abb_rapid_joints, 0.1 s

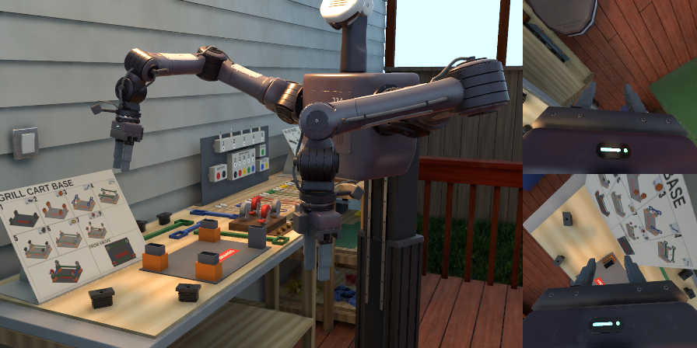R joints 131 51 -129 85 -76 19 -59, 567 -368 321, 18 0 -98, -1 -100 0, 52. L joints 117 62 -124 112 -76 8 123, 438 304 195, 0 0 -100, 25 97 0, 52. Torso joints 799. Base. Camera 1105 1072 564, -56 -81 -18, -82 57 0
T_ROB_R: MoveAbsJ [130.7,50.8,-129.4,84.8,-76.5,19.4,-59.4], vmax, fine, tool0;
T_ROB_R: g_MoveTo 52.4;
T_ROB_L: MoveAbsJ [117.3,61.5,-123.8,111.7,-76.4,8.1,122.6], vmax, fine, tool0;
T_ROB_L: g_MoveTo 52.4;
Set_torso [799.4];
Set_base [0.0,0.0,0.0];

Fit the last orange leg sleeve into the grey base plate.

T_ROB_R: MoveAbsJ [131.1,53.8,-131.4,79.1,-75.6,19.5,-68.9], vmax, fine, tool0;
T_ROB_R: g_MoveTo 62.4;
Set_base [-0.1,0.0,0.0];
